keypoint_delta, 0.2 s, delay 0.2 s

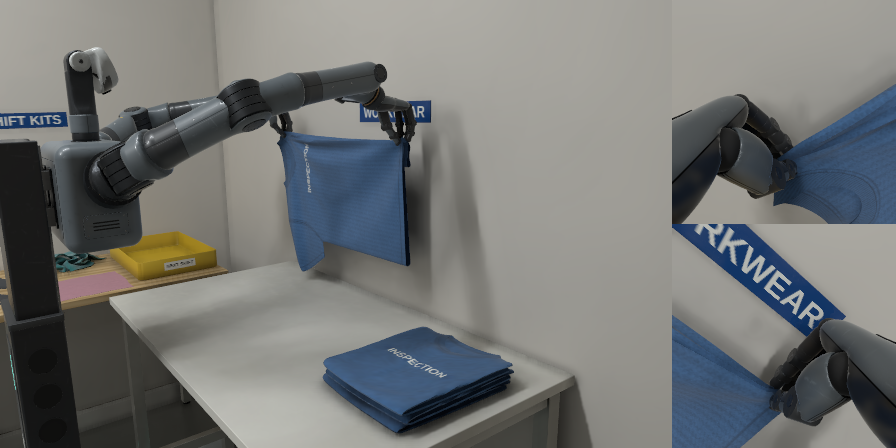R 173 82 1519, 29 94 19, 77 -35 53, 3, tips 15 32 124, 24 50 125, 6 53 127, -13 48 121. L -188 85 2035, 29 94 19, -76 34 -55, 1, tips 19 -41 121, 25 -59 125, 6 -58 125, -13 -51 121. Base. Camera 1405, -1 20 98, 100 3 0

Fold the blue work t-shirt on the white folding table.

R477531483501500504494503499t506533486i498480490m500487493r500500500 L475531483504498502497501497t502478490i498519492m500510495r500500500
